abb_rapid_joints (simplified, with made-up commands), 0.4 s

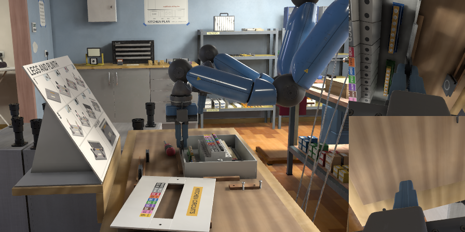R joints 1 6 115 0 -113 -91, 476 -225 116, 14 0 -99, 99 0 14, 0. L joints -11 25 81 1 -107 101, 572 118 81, 0 -1 -100, 100 0 0, 9. Torso joints 757. Base. Camera 645 1301 414, -4 -98 -20, -100 5 -1
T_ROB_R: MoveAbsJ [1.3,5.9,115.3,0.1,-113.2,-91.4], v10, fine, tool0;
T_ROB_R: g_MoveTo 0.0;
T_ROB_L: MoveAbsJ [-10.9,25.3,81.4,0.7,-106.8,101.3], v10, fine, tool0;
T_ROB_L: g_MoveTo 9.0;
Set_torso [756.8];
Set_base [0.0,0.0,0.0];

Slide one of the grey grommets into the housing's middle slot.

T_ROB_R: MoveAbsJ [1.3,6.1,115.1,0.1,-113.2,-91.4], v10, fine, tool0;
T_ROB_L: MoveAbsJ [-10.9,24.9,79.2,0.7,-104.3,101.3], v40, fine, tool0;
T_ROB_L: g_MoveTo 0.0;
Set_base [0.1,-0.1,0.0];
